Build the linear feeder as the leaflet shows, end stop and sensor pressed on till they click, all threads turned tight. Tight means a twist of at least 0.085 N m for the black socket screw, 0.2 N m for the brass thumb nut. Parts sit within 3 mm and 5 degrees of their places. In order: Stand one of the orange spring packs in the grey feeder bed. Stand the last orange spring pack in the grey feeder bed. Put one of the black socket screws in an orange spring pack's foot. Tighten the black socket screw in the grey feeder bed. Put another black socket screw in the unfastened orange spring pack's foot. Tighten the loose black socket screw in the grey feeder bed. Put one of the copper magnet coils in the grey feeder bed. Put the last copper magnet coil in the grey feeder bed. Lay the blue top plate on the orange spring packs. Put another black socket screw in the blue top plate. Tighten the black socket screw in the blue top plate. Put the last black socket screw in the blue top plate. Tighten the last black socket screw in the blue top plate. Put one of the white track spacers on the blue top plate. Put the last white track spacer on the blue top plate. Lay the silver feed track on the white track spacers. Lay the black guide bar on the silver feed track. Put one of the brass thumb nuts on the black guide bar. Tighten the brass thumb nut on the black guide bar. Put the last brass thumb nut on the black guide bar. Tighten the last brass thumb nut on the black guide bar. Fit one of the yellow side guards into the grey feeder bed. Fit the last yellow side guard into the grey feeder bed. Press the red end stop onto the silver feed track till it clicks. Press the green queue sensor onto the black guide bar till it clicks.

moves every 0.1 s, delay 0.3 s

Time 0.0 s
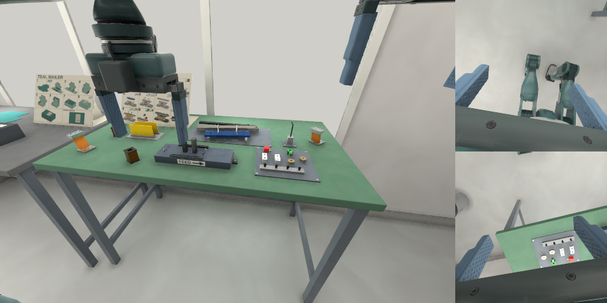C533 R554515306501600500402501520110e591482244 L467539318501600499598499481110e402497282 E511531

hold
R500498500 L500498500
R500492500e500492500 L500492500e500492500
R500485500e500484500 L500485500e500484500
R500479500e500480500 L500479500e500480500
R500475500e498479501 L500475500e501479500
R500477500e499479501 L500477500e501479500
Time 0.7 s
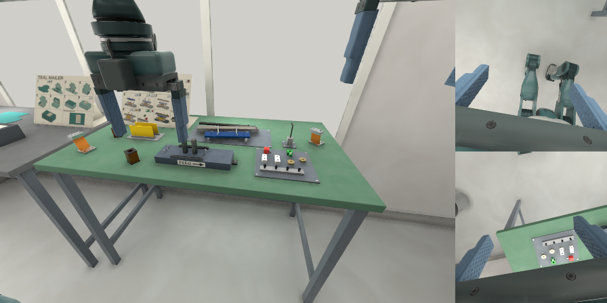C533 R554515306501600500402501520110e591483244 L467539317501600499598499481110e402498281 E511531

R500479500e500479500 L500478500e500479500
R500480500e500479500 L500480500e500479500
R500479500e500480500 L500480500e500479500
R500480500e500480500 L500481500e500480500
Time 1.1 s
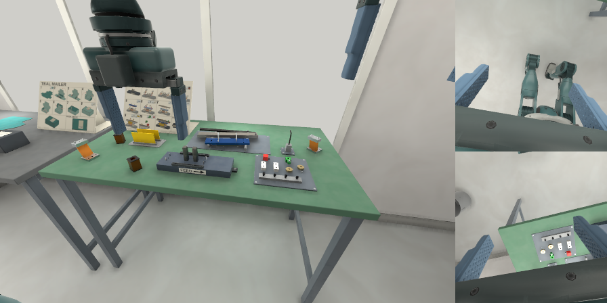C533 R554513306501600500402501520110e590483244 L467538318501600499598499481110e403498281 E511531

R500480500e500480500 L500480500e500480500
R500481500e500480500 L500480500e500480500
R500482500e501480500 L500481500e500480500
R500485500e502480499 L500485500e499481501
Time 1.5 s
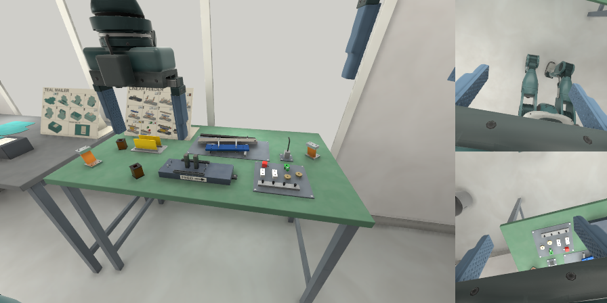C533 R554513306501600500402501520110e590483244 L467537318501600500598499481110e403498281 E511531

R500492500e502487499 L500493500e498488501
hold
hold
L500499500
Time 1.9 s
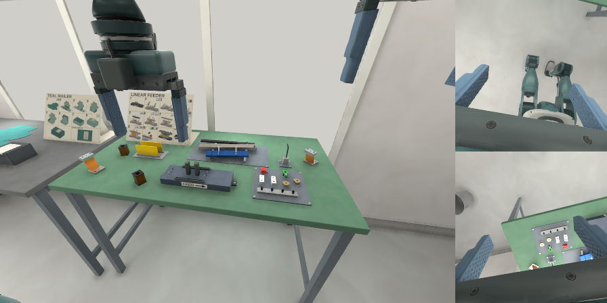C533 R554515306501600500402501520110e591483244 L467539318500600500598499481110e403498282 E511531

hold
hold
B503501500
B510505500
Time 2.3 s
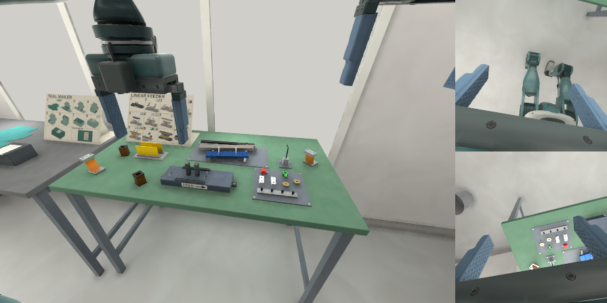C533 R554515306501600500402501520110e591482244 L467539318501600499598499481110e402497282 E511531

B519509501
B529514501
B538517502
B545521502
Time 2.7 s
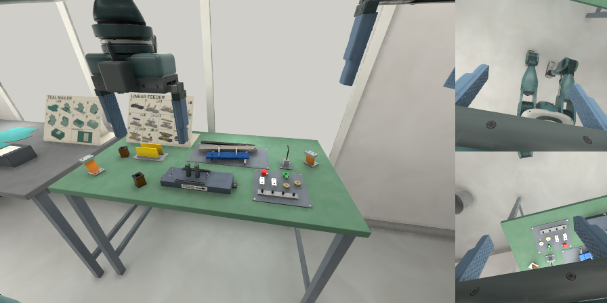C533 R554515306501600500402501520110e591482243 L467539318500600500598500481110e402497281 E511531

B551524502
B555526502
B558527502
B559528502
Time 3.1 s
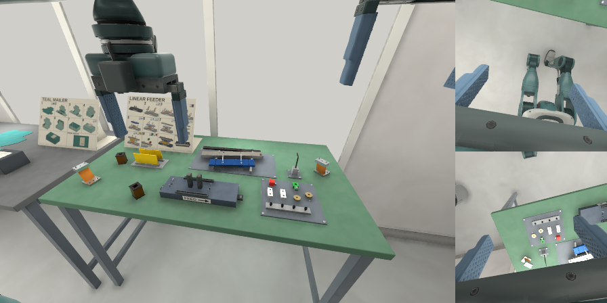C533 R554515306501600500402501520110e591482241 L467539318500600500598500481110e403497279 E511531

B560528502
B557527503
B554525502
B549523502
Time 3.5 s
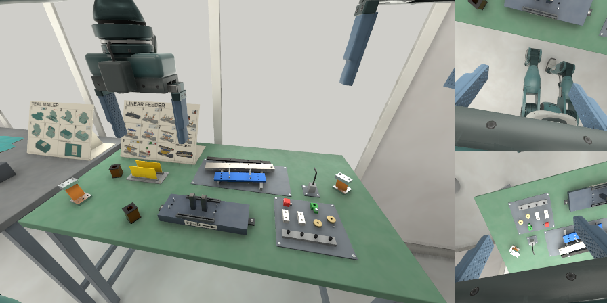C533 R554515306501600500402501520110e592482240 L467539318500600500598499481110e403497278 E511531

B543520502
B536517502
B528513501
B518508500
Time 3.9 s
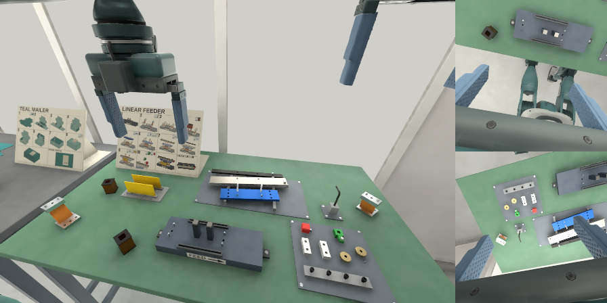C533 R554515306501600500402501520110e591482241 L467539317501600499598499481110e403497279 E511531

B508504500
hold
hold
hold
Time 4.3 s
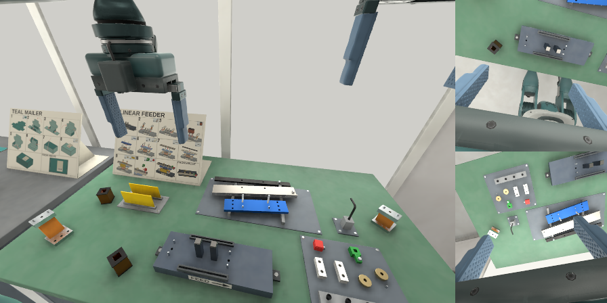C533 R554515306501600500402501520110e591482243 L467539317501600499598499481110e403497281 E511531

hold
hold
hold
R502498501500504500464 L495497501500501500500
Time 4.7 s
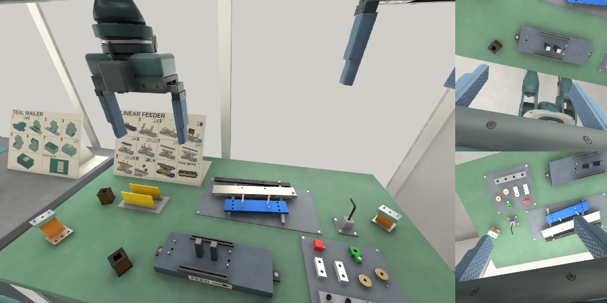C533 R554515306501600500402501520110e591482244 L467539317501600499598499481110e402497282 E511531

R505497502500509500500e503503503 L488494502500503500500
R510500504500516500500e507505504 L475498504500506500500
R516504507500524500500e509507505 L463505506500509500500
R519507509500530500500e510507504 L453512506500511500500
R520510509500534500500e511507503 L449518504500512501500
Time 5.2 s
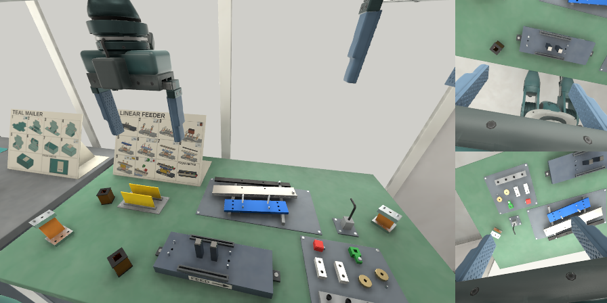C533 R555514307501600500403501526099e591482244 L464538318500600500598499479110e401498281 E511531

R521511509500535500500e511507503 L448523501500512501500
R522513509499536500500e509507502 L450528499500512501500
R522514509499536500500e510509503 L453533498500512500500e472549485
R522514509500535500500e511509502 L456537497500511500500
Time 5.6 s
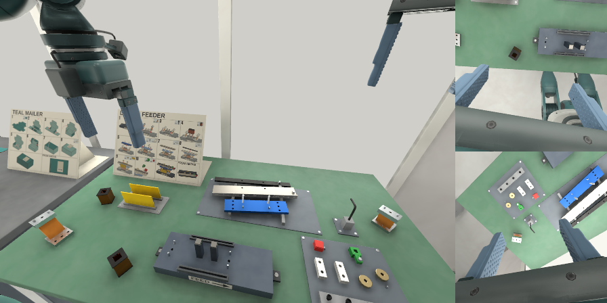C533 R563517310501600500423501564074e596485246 L445543320501600500593499464110e388509277 E511531

R522515510500535500500e512510503 L463539498500509501500
R522516509500535500500e510509503 L472539499500507501500
R522516509500534500500e510509502 L483535500500504501500
R521517509500534500500e510510503 L490530501500502501500
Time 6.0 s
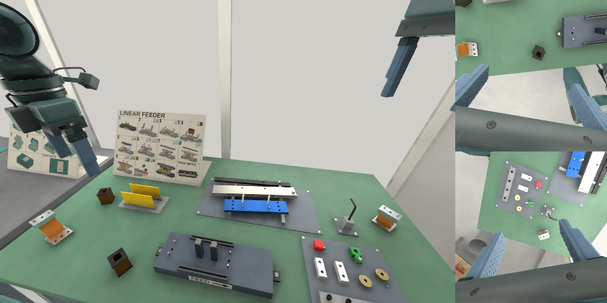C533 R573523314500600499468501595074e600489247 L424557319501600500585499447110e375530269 E511531

R522518509500535500500e509509503 L496521501
R522519509500535499500e510511504 L499512500
R521518509500534499500e510512504 L500506500
R521519509500534500500e511514505
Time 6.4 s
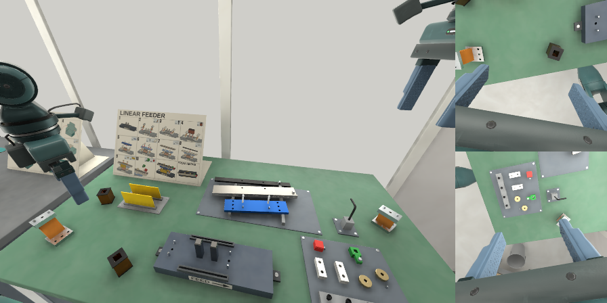C533 R583530318500600499521501598074e605493249 L415573319500600500581500441110e371542264 E511531

R521520509500534500500
R521522509500534500500e509512504 L500499500
R521522509500534500500e509514505
R521523509500534500500e509516506
